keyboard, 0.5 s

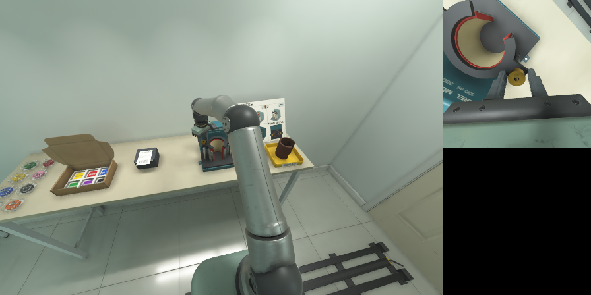R -104 566 653, 0 100 1, -59 1 -81, 38. Base. Head -11 43. Camera 743, 0 68 73, 100 0 0

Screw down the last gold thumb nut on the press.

> q64
